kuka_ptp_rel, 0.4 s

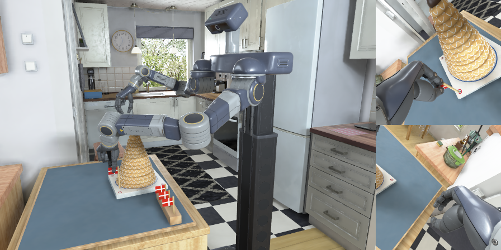R joints 87 80 -69 102 84 -75 1, 457 -386 290, 1 0 -100, 98 20 1, 23, tips 15 28 124, 24 66 125, 6 65 125, -10 40 66, -22 39 60. L joints 23 72 -80 59 100 -67 -58, 566 35 135, 0 0 -100, -7 100 0, 0, tips 15 -42 124, 24 -51 126, 6 -54 125, -10 -42 56, -22 -42 51. Torso joints 639. Base. Camera 634 1098 547, -33 -92 -22, -94 34 -1

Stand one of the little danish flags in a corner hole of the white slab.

R: PTP_REL {A1 -0.03, A2 0.00, A3 -0.01, A4 -0.05, A5 -0.01, A6 0.01, A7 -0.02}
R: GRIP(22.8)
L: PTP_REL {A1 -0.83, A2 -0.73, A3 -0.03, A4 -0.89, A5 -0.42, A6 0.64, A7 -0.38}
